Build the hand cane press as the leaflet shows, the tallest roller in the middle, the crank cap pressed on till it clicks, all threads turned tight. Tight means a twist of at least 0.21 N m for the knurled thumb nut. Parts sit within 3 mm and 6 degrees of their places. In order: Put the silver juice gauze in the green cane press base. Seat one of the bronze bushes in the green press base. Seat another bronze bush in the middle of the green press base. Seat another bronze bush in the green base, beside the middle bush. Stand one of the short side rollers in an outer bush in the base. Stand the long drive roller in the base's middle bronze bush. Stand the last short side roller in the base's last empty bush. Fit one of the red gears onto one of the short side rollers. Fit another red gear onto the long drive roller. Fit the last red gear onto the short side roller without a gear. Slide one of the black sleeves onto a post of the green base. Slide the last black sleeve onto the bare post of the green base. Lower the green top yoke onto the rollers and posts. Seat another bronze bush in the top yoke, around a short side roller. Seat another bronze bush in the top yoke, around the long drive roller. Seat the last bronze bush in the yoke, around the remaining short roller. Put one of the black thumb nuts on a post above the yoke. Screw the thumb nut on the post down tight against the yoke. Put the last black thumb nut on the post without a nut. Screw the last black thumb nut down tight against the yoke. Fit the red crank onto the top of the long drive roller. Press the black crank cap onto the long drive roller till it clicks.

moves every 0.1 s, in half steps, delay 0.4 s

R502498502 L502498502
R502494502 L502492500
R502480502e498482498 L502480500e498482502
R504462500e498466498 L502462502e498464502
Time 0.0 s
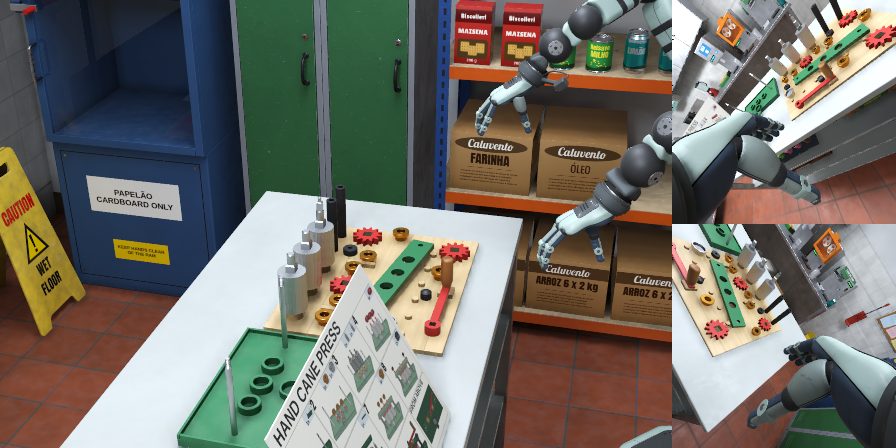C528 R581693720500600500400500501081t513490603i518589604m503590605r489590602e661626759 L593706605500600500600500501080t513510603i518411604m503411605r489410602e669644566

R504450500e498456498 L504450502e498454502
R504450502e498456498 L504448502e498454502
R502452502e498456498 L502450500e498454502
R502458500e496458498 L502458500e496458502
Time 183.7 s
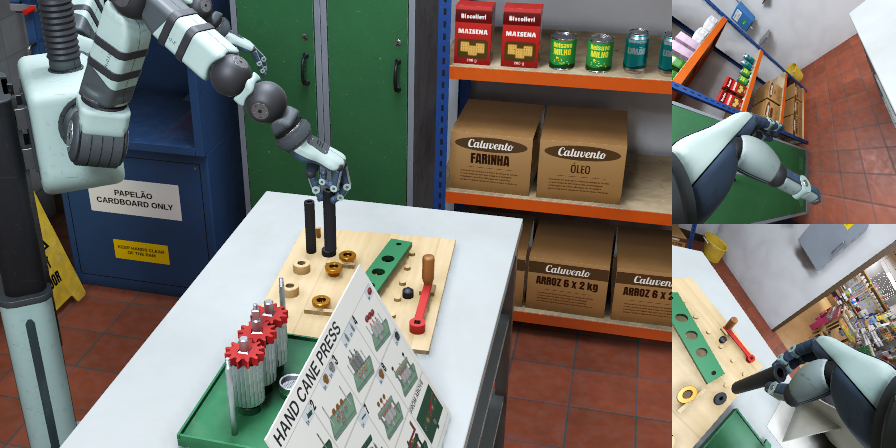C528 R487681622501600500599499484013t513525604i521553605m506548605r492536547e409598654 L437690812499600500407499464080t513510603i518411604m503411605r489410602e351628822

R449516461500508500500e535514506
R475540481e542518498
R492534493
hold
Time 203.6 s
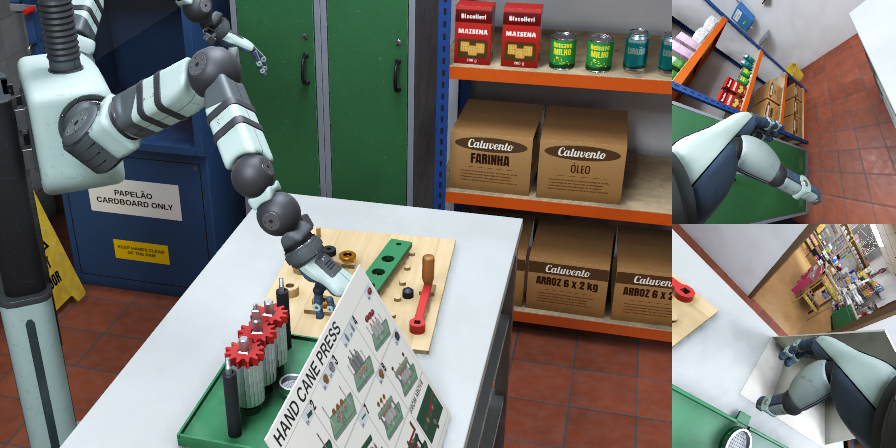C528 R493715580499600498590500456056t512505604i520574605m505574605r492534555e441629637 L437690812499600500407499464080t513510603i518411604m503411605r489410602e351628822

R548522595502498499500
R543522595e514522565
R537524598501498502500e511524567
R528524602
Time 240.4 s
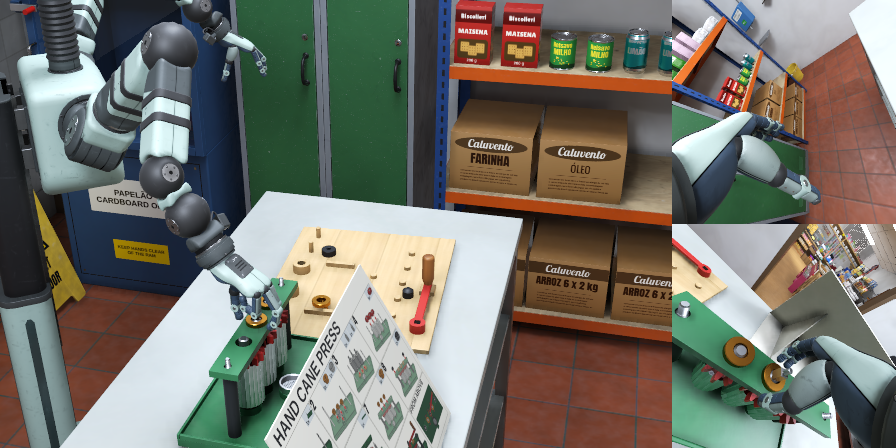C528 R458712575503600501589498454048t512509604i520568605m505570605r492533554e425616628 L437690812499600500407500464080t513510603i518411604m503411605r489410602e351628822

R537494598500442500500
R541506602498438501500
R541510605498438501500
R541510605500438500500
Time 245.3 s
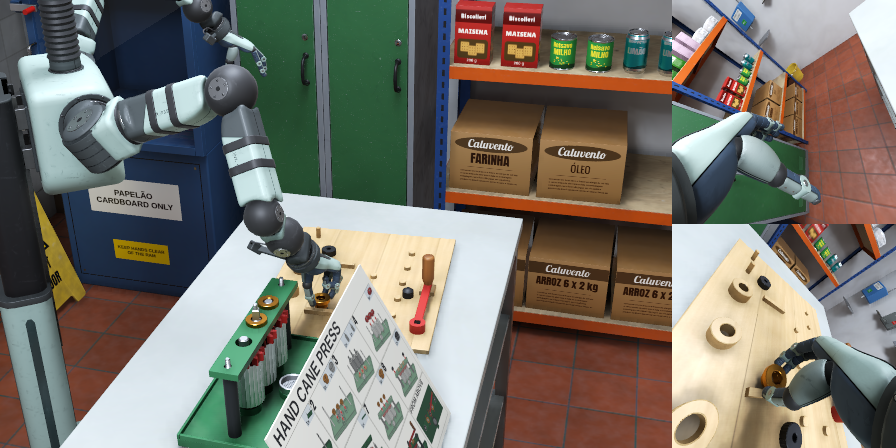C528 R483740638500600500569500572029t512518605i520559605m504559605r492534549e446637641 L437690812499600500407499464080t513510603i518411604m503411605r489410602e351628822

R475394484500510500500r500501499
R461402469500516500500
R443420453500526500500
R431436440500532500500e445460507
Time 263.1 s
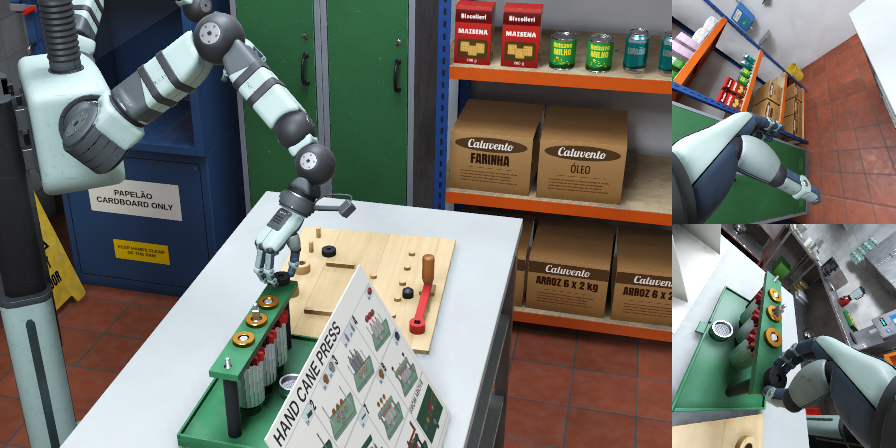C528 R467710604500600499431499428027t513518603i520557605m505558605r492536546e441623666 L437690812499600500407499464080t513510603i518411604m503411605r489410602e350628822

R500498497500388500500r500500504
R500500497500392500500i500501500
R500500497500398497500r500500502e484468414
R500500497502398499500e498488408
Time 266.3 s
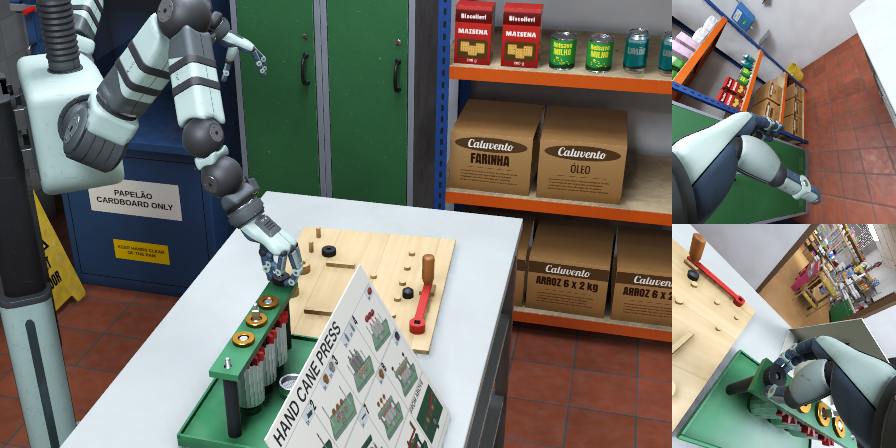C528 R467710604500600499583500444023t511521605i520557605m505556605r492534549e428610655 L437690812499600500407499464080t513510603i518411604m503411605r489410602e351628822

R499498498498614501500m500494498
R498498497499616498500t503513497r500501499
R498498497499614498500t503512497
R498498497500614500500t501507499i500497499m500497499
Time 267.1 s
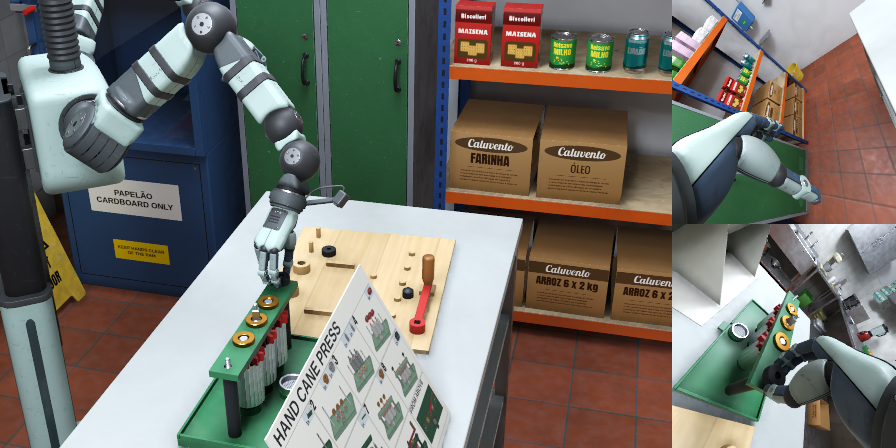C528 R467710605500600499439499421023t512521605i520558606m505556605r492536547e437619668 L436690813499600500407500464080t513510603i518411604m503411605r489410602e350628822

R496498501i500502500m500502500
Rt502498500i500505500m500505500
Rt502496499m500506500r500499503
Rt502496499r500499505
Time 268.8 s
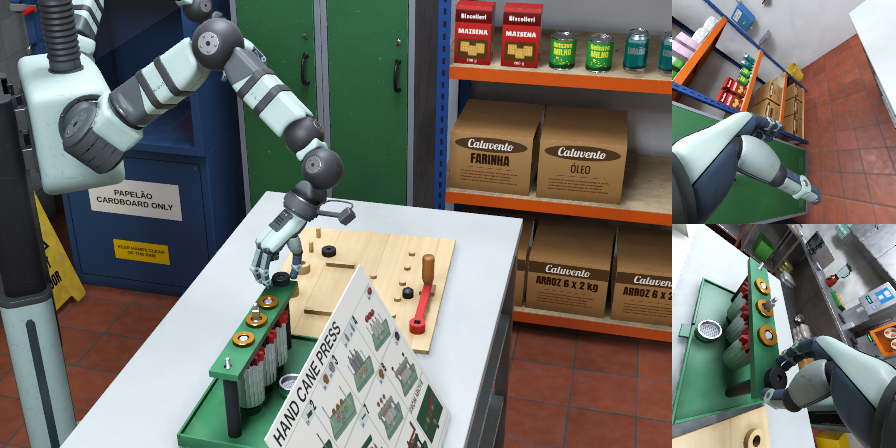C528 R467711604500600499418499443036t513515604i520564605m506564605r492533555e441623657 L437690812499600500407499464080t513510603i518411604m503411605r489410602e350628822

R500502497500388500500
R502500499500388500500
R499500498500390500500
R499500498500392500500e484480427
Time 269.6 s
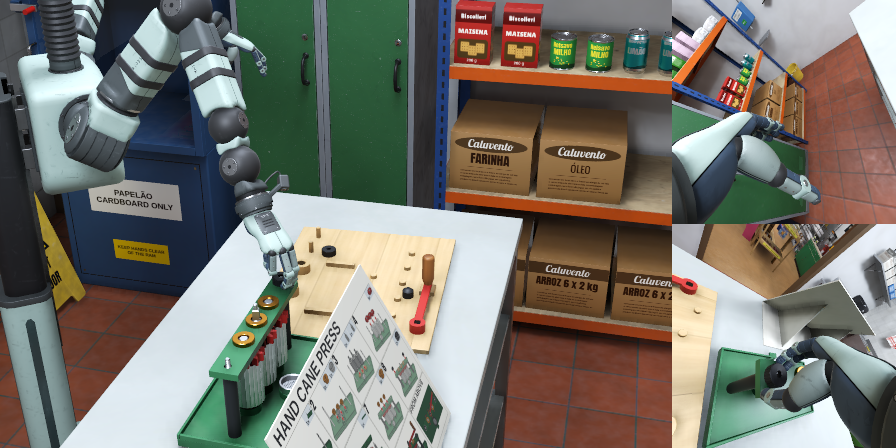C528 R467711605499600499562500422036t513515604i520564605m506564605r492533556e428609664 L436690812499600500407499464080t513510603i518411604m503411605r489410602e351628822

R498498497500386500500
R496500498500386500500
R497500500500386500500
R500500500500386500500t500501500i500499500m500499500
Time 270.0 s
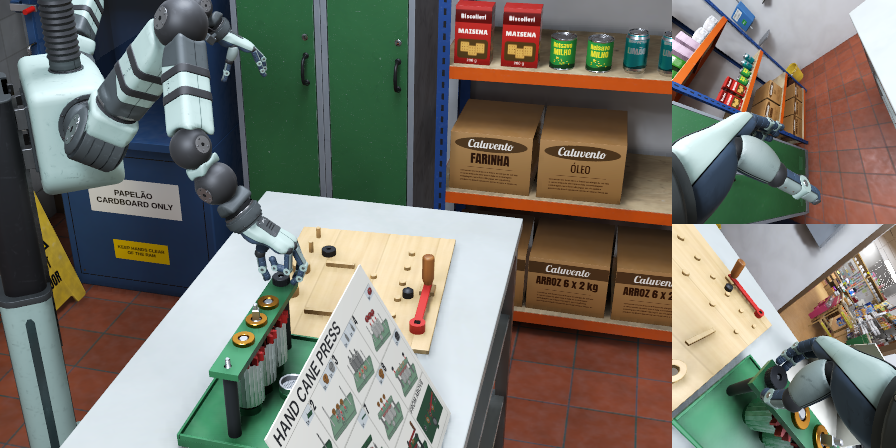C528 R467710605500600499599500489036t513515604i520564605m506564605r492533556e428611647 L437690812499600500407499464080t513510603i518411604m503411605r489410602e351628822

R499500498498388501500t500504500i500495500m500495500e494554426
R496500498498392501500t500505500e488554431
R496496501500426500500i500495500m500495500
Rt499504500i500495500m500495500
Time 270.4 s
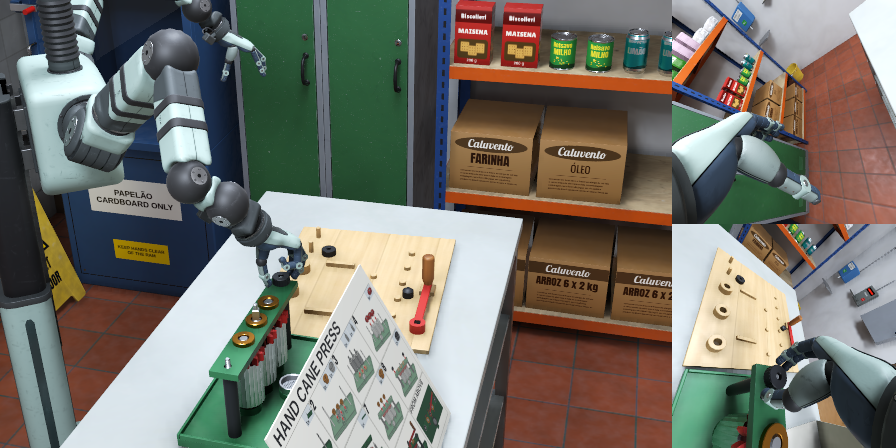C528 R467710605500600499574500567036t513515604i520564605m506564605r492533556e426618626 L436690812500600500407500464080t513510603i518411604m503411605r489410602e351628822

Rt499503500i500499500m500499500
R495498504500506500500t500502500i500497499m500497499
R497498502500538500500t502518495i499490497m499491496r500501498
R498498501500580500500t504532487i498483494m499484493r500500497
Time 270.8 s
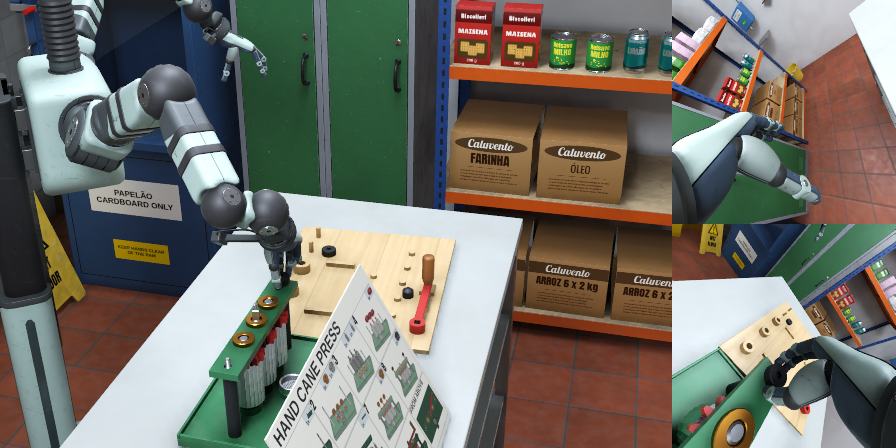C528 R467711604500600500519500598027t513519604i520559606m506559606r492533556e425629614 L437690812499600500407500464080t513510603i518411604m503411605r489410602e351628822

R498498501500604500500t505533485i498484494m499484493
R498496501500610500500t504531487i497484495r500500498e499446564
R498496501500612500500t504529489i497485496m500486495r500500498
R501498502499612498500t504525490i497487496m500487495r500500498
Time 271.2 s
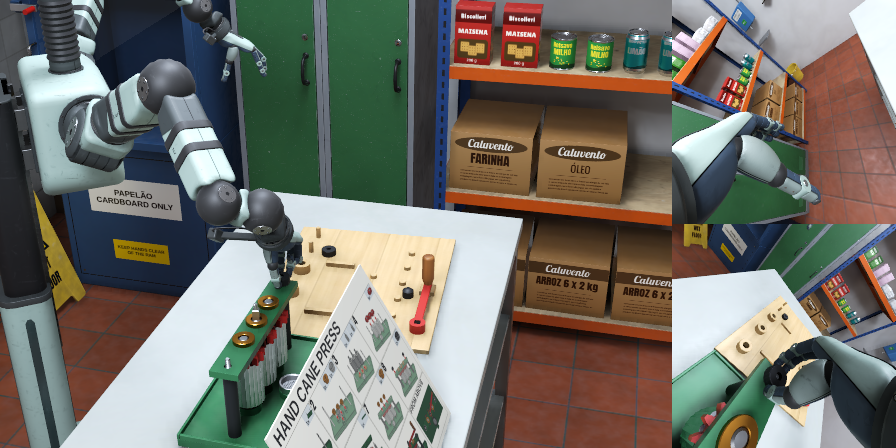C528 R467711605500600500538500593023t512521604i520556605m505557605r492534555e424627615 L437690812499600500407499464080t513510603i518411604m503411605r489410602e351628822

R500498500499612498500t504521493i498489497m500490497r500500498
R497498500500612500500t503516496i498492498m500493498r500500498
R497498500500610500500t503511497i499494498m500495498r500500498
R497500500500608500500t502508498i499496499m500496499r500500498e524496620
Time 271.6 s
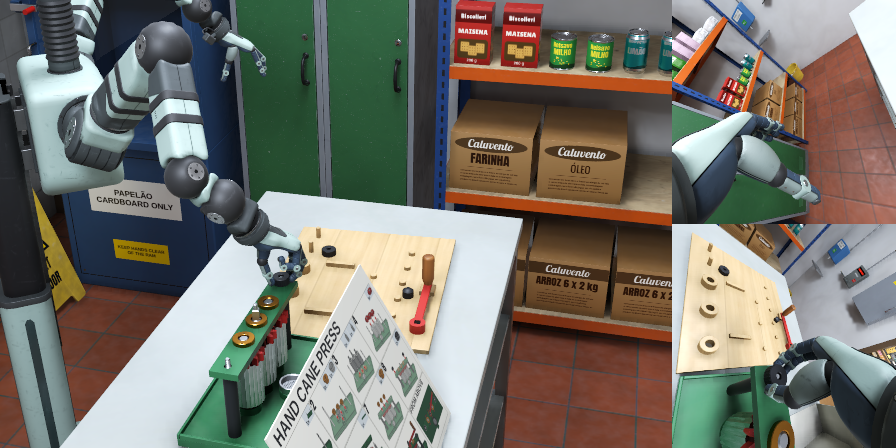C528 R467711604500600500593501536021t512522604i520556605m505556605r492534552e423615627 L436690812499600500407500464080t513510603i518411604m503411605r489410602e351628822

R497500500500608500500t502505499i499497499m500498499r500501498e508496592
R496498498500608500500t502506499r500501499e510506578
R496498498499610498500t502511498i499494499m500495499r500501500
R498500497499612498500t502517495i499491497m500492497r500501500
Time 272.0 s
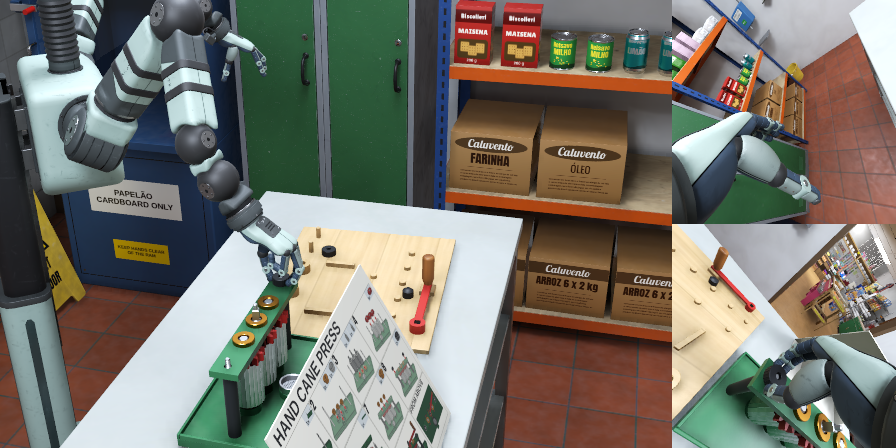C528 R467711604500600499590500457023t513521604i520556605m505557605r492534550e426609649 L437690812499600500407499464080t513510603i518411604m503411605r489410602e351628822

R498498497500614500500t501520494i498489497m499491497r500501499
R498498497500614500500t501519494
R496498495499614498500t502518495i498491498m500493498
R495498496499614498500t502516496i499492498
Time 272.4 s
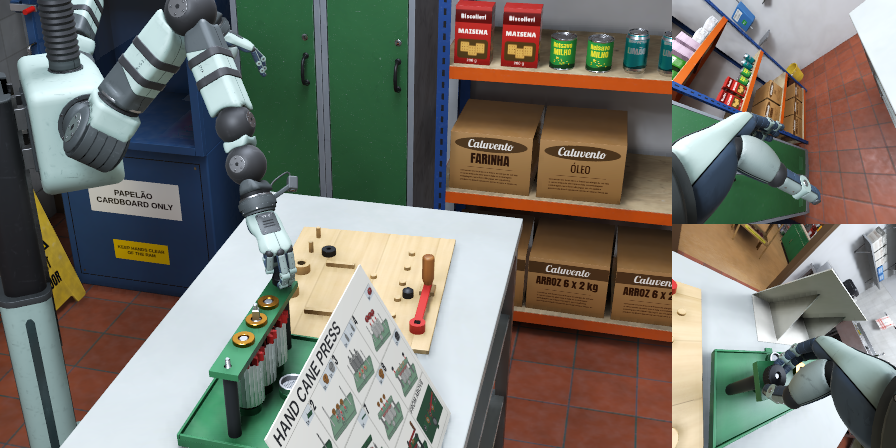C528 R467711604500600499533499406023t514521604i520557605m505557605r492535548e429611667 L436690812499600500407500464080t513510603i518411604m503411605r489410602e351628822

R495498496500612500500t501508498i500496499m500497499
R495498496502612499500t500501500i500501500m499500500
R496496498502584499500t501500500m499501500
R496498498502538499500t501500500i500502500
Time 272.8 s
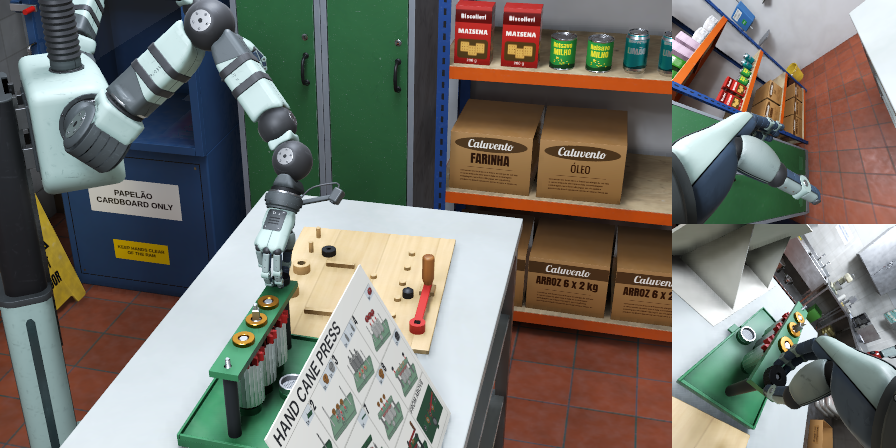C528 R467710604500600498452499412022t512521604i520556605m505556605r492536547e436618670 L437690813499600500407499464080t513510603i518411604m503411605r489410602e350628822

R497498500500480500500t501500500m500501500
R497498502500428500500t501500500i500502500m500502500
R498498504500398500500t501496500i500505500m500506500r500500501
R497500502501388502500i500505500r500499504
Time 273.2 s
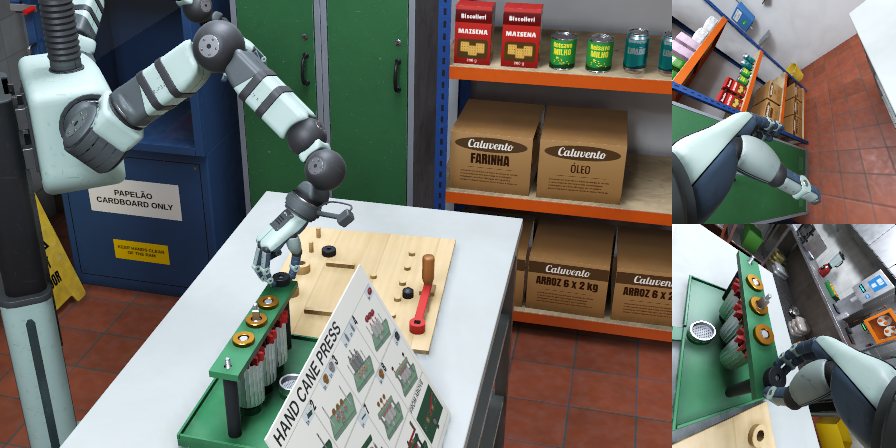C528 R467710604500600499408499462026t511518605i520557605m504557606r492536547e441623656 L437690812499600500407500464080t513510603i518411604m503411605r489410602e350628822

R497498500500386500500m501505500r500498505
R497500500500388500500t500499500i500502500r500498505e468474540
R499500498500388500500r500499504
R499500498500388500500t500501500r500500503
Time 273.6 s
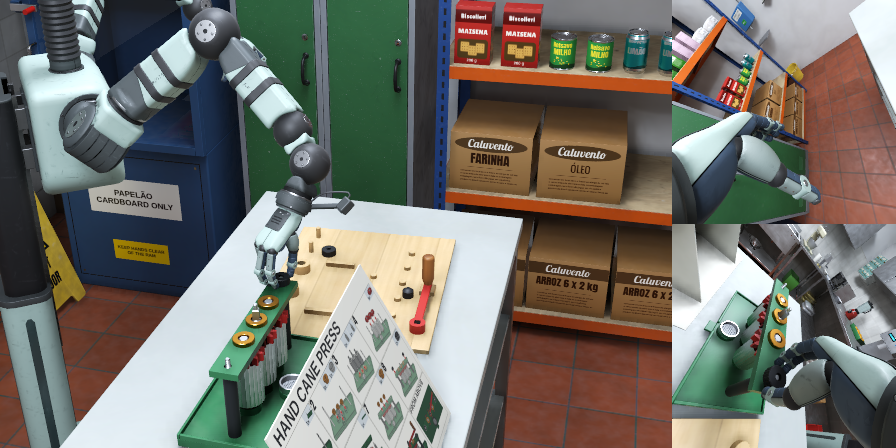C528 R467710605500600499440499420031t512516605i520560605m504560606r492536548e439620664 L437690812499600500407499464080t513510603i518411604m503411605r489410602e351628822

R499500498502388499500
R499500498502390499500e477474427
R499500498500392500500r500500501e497496431
R500500497499394498500e515514428
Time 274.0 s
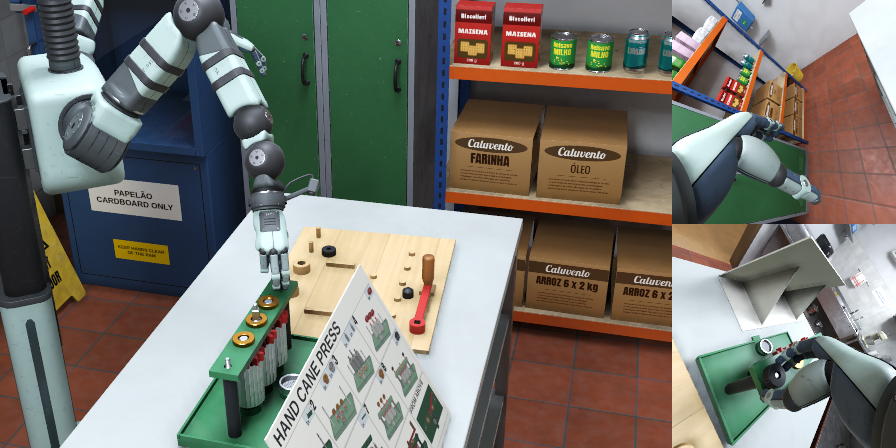C528 R467710605500600499519499402037t512514605i520563605m505564606r492533554e432614672 L436690812499600500407499464080t513510603i518411604m503411605r489410602e350628822

R503498498499392498500e506518402
R500498497500390500500
R498498497502386499500
R496498495502384499500
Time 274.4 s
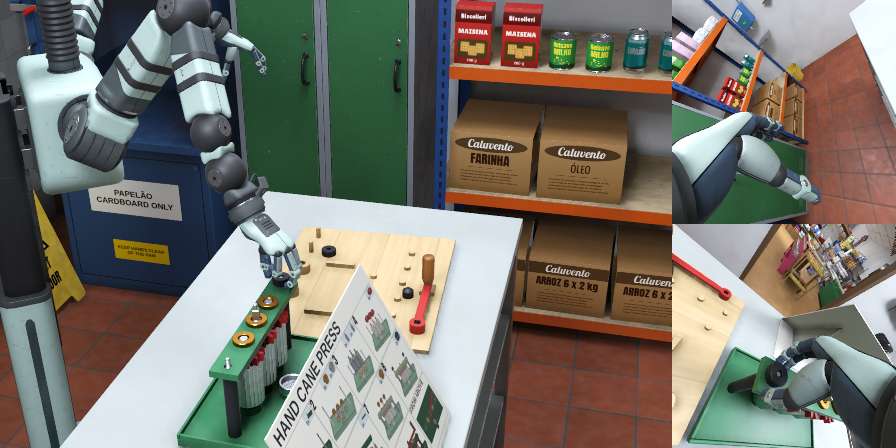C528 R466711605500600499583500445036t513515605i520563605m505564606r492534555e428609659 L436690812500600500407500464080t513510603i518411604m503411605r489410602e351628822

R498500497500386500500
R497500500498388501500
R498500501498388501500t500504500i500497500m500496500e503556432
R498500501500388500500t500506500i500495500m500494500e495558431
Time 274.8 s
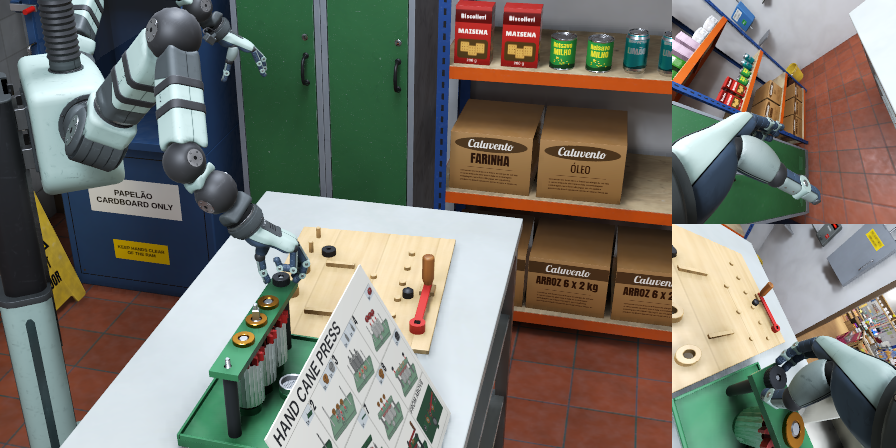C528 R467711605501600499597500522036t513515605i520563605m505564606r492534556e426612637 L436690812499600500407499464080t513510603i518411604m503411605r489410602e351628822

R497498500500410500500e492548443
R494498499500454500500t500505500i500495500m500495500
R495496504t501510498i499495499m500495498r500500499
Rt502524491i498487496m499488495r500500498
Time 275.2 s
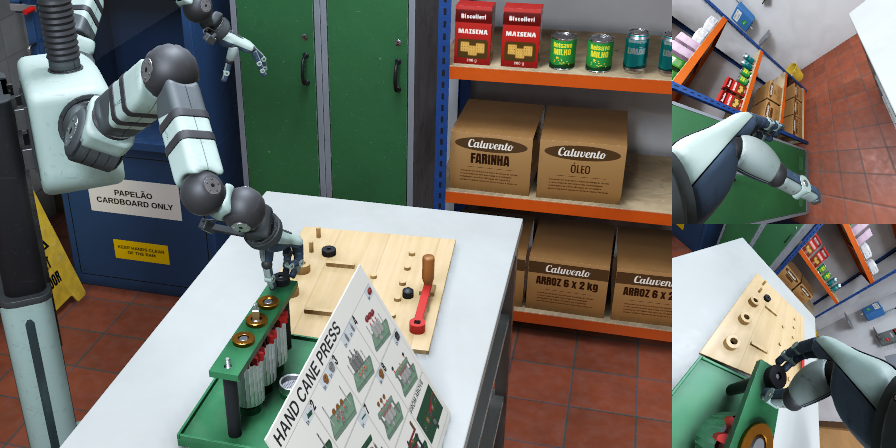C528 R467711605500600499549501587033t513516605i520562605m505562606r492534556e426623620 L437690812499600500407499464080t513510603i518411604m503411605r489410602e351628822

Rt504534484i498483494m499484492r500500497
Rt504530487i498486495m499487494
R497496502500500500500t504529489i498485496m500487495r500500498
Rt503526490i498486496m500488496r500500498
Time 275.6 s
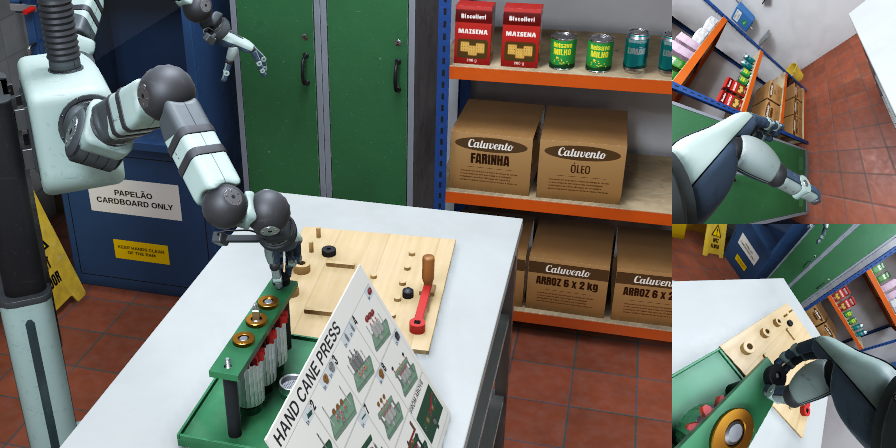C528 R467711604500600499520500598024t513521605i520558605m505557605r492534555e425629613 L437690812499600500407500464080t513510603i518411604m503411605r489410602e351628822

Rt503520493i499489497m501491497r500500498
Rt502513496i500493498m500495498r500500498
R497498502500506500500t502511497i500494499m500496499r500500498
R497498502500540500500t501508498i500496499m500497499r500500498e488472514
R497498502500582500500r500500498
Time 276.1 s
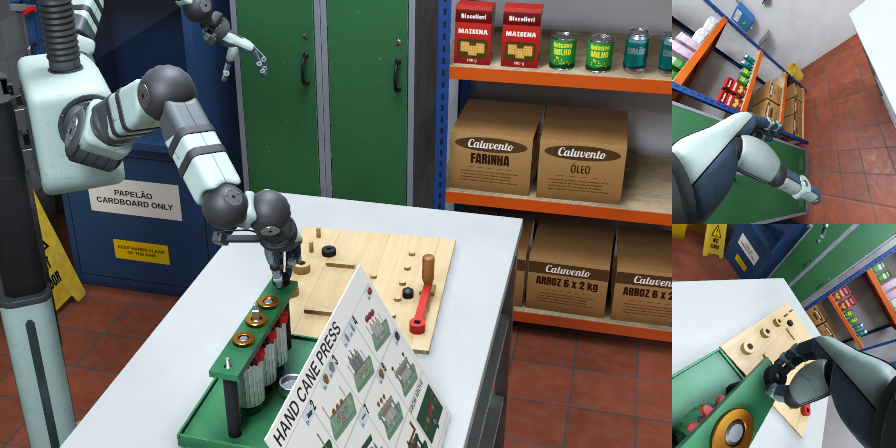C528 R467711604500600499520500598022t512522604i520557605m505556605r492534552e425629613 L437690812499600500407500464080t513510603i518411604m503411605r489410602e351628822

R497498502500606500500t501510498i499496499r500501498e496442556
R497498502500614500500t502513497i499495499m500496499
R498498501500614500500t504518495i498493498m500493498
R498498501499612498500t505521494i499492498m500492497r500501499
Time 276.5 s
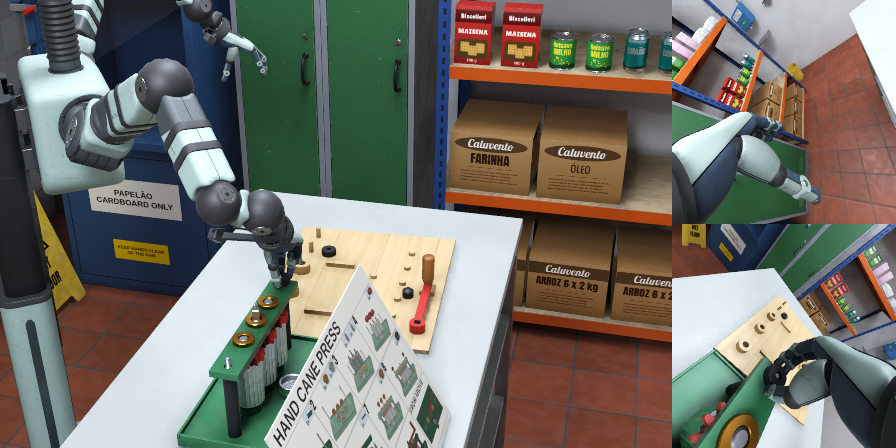C528 R467711604500600500539500592023t512521604i521557605m505557605r492534549e424626614 L437690812499600500407499464080t513510603i518411604m503411605r489410602e351628822

R498498501499612498500i499491498m500492497e511462593
R498498501500612500500
R498498501500608500500t504519494r499501500
R498498501500602500500t503517495i498492498m499493498
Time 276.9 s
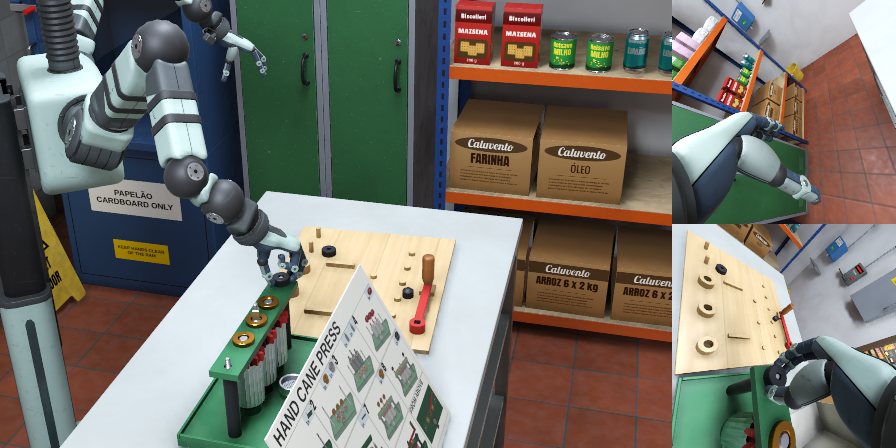C528 R467711604500600500594500534023t511521604i520557605m505556605r492535548e422614627 L437690812499600500407500464080t513510603i518411604m503411605r489410602e351628822

R498500501500602500500t503516496i498493498m499494498e522506607
R499500498500604500500t503515496e513510589
R498498497499608498500t503514496m500495498
R498498497497612500500i499493498
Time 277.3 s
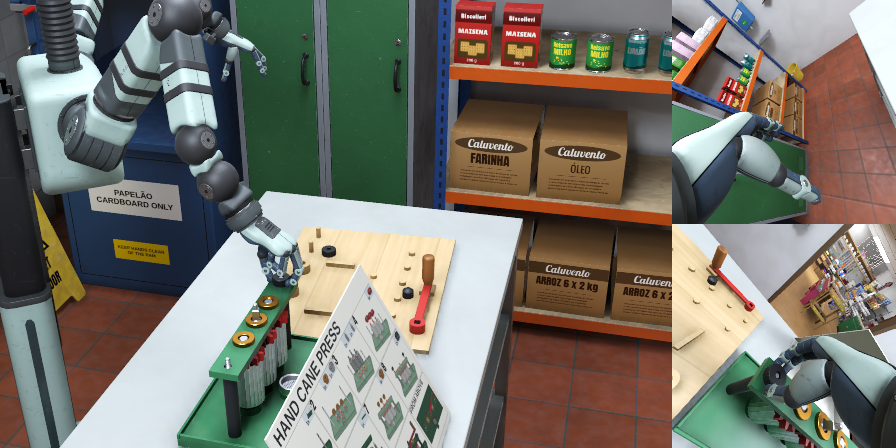C528 R467711604500600499590500457022t512522604i521557605m506556605r491536547e426609648 L437690812499600500407500464080t513510603i518411604m503411605r489410602e351628822

R499498498498614501500t502512497i499494499m500496499
R498498497500614500500
R496498495499614498500t502515496i499493498m500495498
R496498495499614498500t502516496i499492498m500494498
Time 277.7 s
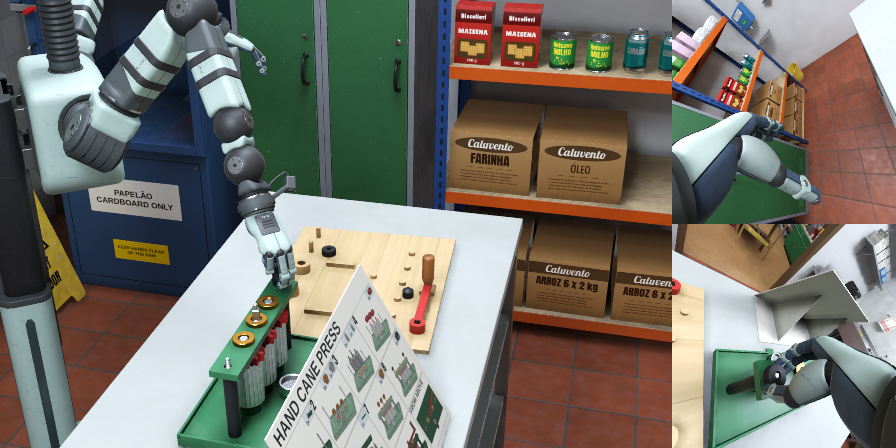C528 R467711604500600500535499406023t513522604i520558605m505556605r491536547e430611668 L436690813500600500407500464080t513510603i518411604m503411605r489410602e351628822

R496498495500612500500t501509498i500496499m500497499
R496498495502612499500t500501500i500501500m500501500
R496498495500588500500t501500500
R498498497500544500500t501500500i500502500m500502500
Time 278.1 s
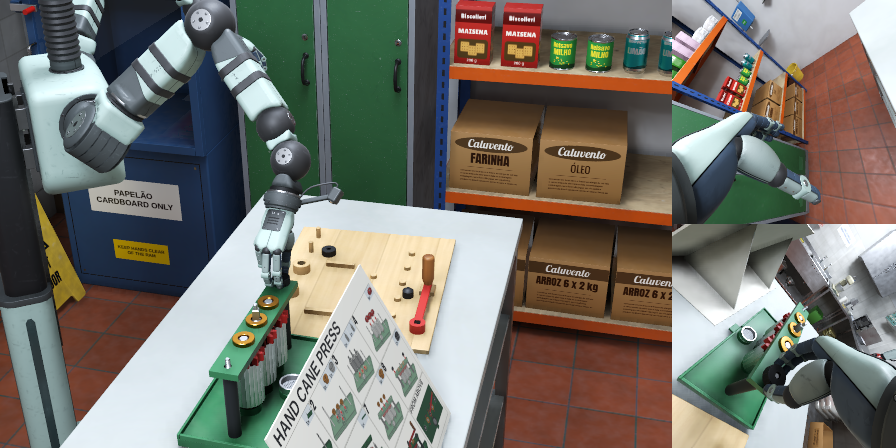C528 R467711605500600499454499411023t513521605i520557605m505556605r491536547e436618671 L437690813499600500407499464080t513510603i518411604m503411605r489410602e350628822

R497498500502486499500i500502500
R498498501502432499500t502501499i500503500m500502500
R498498501500400500500t502497499i500505500m500505500
R497498502500388500500t501496499m500505500r500499504
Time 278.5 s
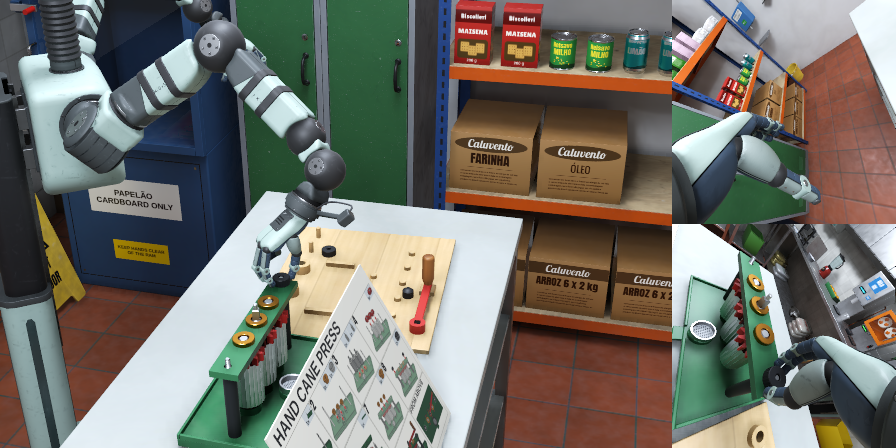C528 R467711604499600498408499461026t511518605i520558605m505557605r491536547e442624657 L437690812499600500407500464080t513510603i518411604m503411605r489410602e350628822

R496500501500386500500t501496500r501498505e470476563
R497500500500388500500t500498500m500502500r501498506
R499500498500388500500r500499504
R499500498500388500500t499501500r500500503
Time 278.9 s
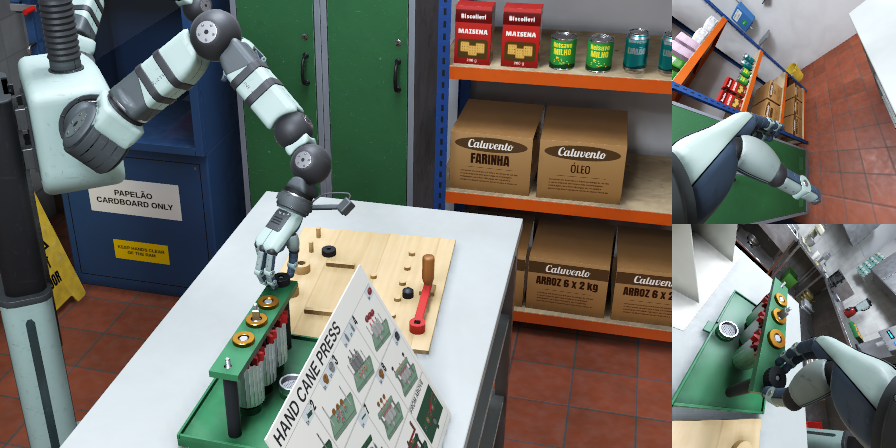C528 R467711604500600499438499421032t513517604i520562605m505561605r491536547e439621665 L437690812499600500407499464080t513510603i518411604m503411605r489410602e350628822

R499500498500390500500r500500502
R499500498500392500500e479472427
R500500497502392499500e497492427
R500500497500394500500e496500410
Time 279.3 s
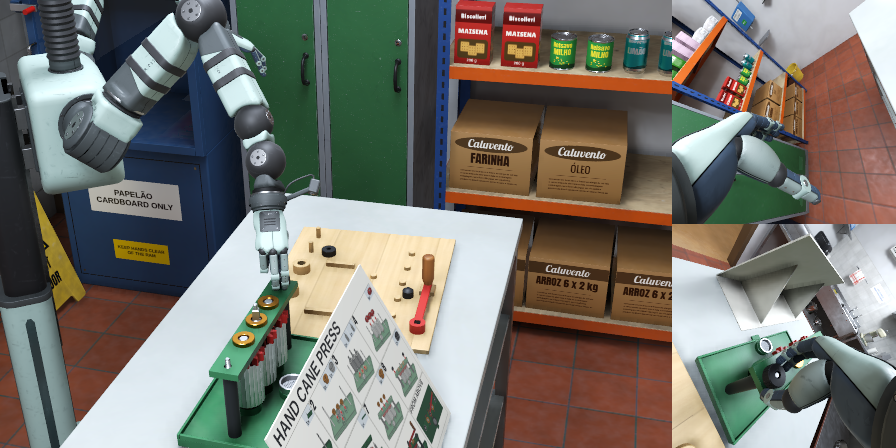C528 R467711605500600499517499401037t513514604i520564605m505563605r492534553e433615673 L436690813499600500407499464080t513510603i518411604m503411605r489410602e350628822

R500498497499396498500
R500498497502392499500
R498498497502388499500e479522385
R498498497500386500500
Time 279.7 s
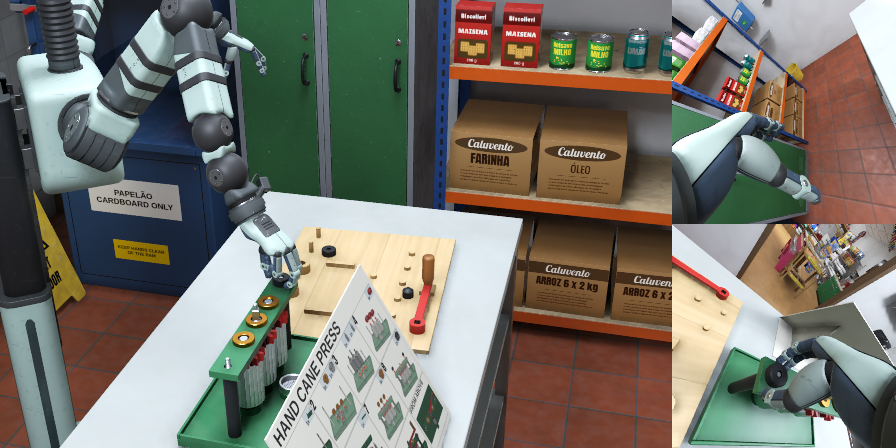C528 R466711605500600499582500443036t512515604i520564605m505564605r492534555e429610660 L436690812499600500407500464080t513510603i518411604m503411605r489410602e351628822

R499500498500386500500
R500500500500386500500
R497500500500388500500t500502500i500498500m500498500
R496500501500388500500t500505500i500495500m500495500
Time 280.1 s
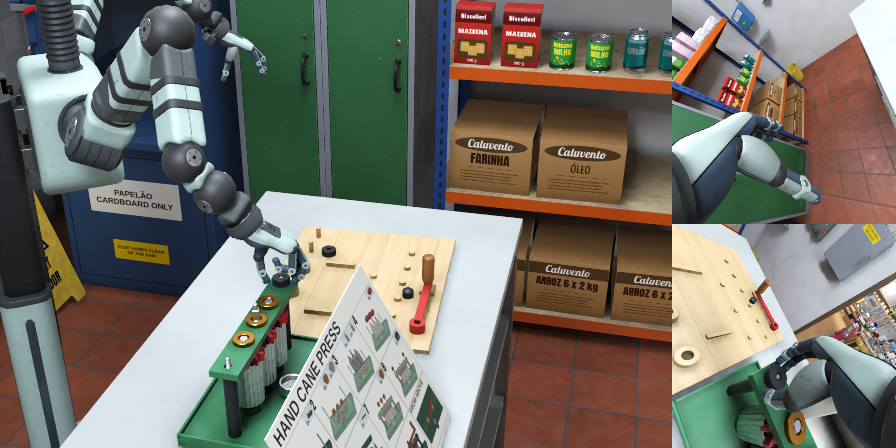C528 R467711604500600500598500518036t512515604i520564605m505564605r492534555e424611636 L436690812500600500407500464080t513510603i518411604m503411605r489410602e351628822

R494500499500402500500e501556449
R497498500498444501500i500495500m500495500
Rt500503500i500496500m500496500
R496496505500500500500t500503500i500499500m500499500
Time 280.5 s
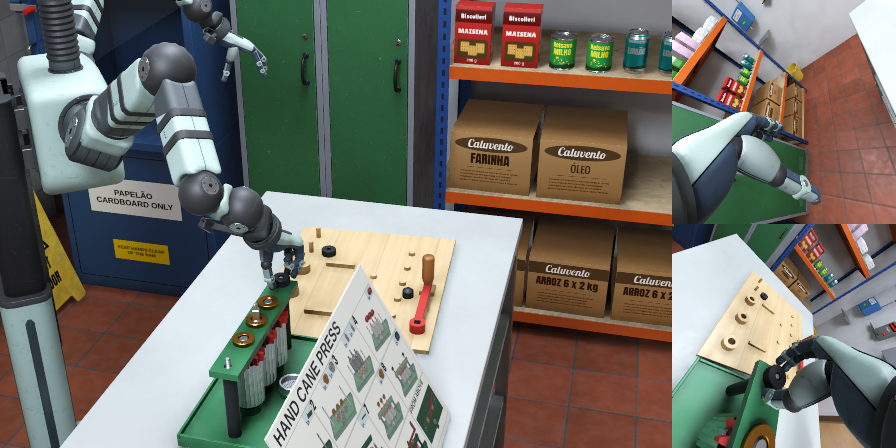C528 R467711605500600500552500585034t512516604i520563605m505563605r492534555e425622620 L437690812499600500407499464080t513510603i518411604m503411605r489410602e351628822

R497498502500516500500i500498499m500498499
R497498502500556500500t502518495i499491497m500491496r500500499
R498498501500592500500t504532487i498483495m499484493r500500497
R498496501499608498500t505536483i497481494m499482492
